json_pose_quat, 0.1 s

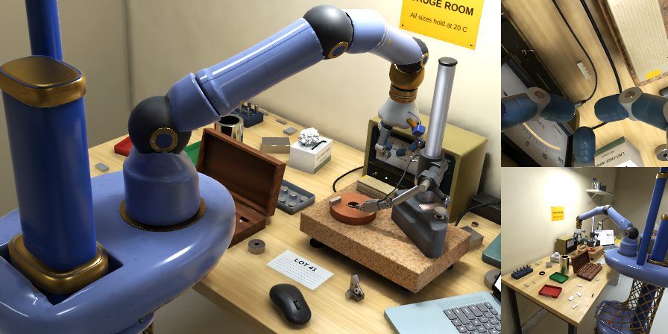R 640 -119 159, 4 8 -100, -54 84 4, 19, tips 0 -17 133, 15 9 133, -15 9 133. Base. Camera -669 -919 942, 63 60 -48, 70 -71 3
{"arm": {"position": [0.640, -0.119, 0.159], "rotation": [0.030, -0.281, 0.959, 0.031], "gripper": 0.019, "thumb": [0.000, -0.017, 0.133], "index": [0.015, 0.009, 0.133], "middle": [-0.015, 0.009, 0.133]}, "base": [0.000, 0.000, 0.000]}

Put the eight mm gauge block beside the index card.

{"arm": {"position": [0.645, -0.108, 0.138], "rotation": [0.048, -0.314, 0.946, 0.066], "middle": [-0.016, 0.009, 0.132]}}
